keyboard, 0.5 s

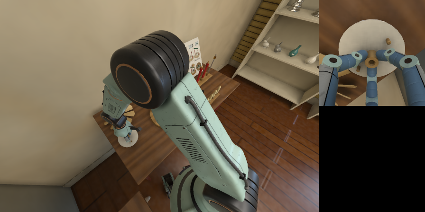R -190 663 255, 0 100 0, -60 0 -80, 16, tips 0 -16 146, 14 8 146, -14 8 146. Base. Camera 725, 0 82 58, 100 0 0

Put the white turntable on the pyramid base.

> a1 r9 x15 thumb 0 3 -2 index -4 -3 -3 middle 5 -2 -4
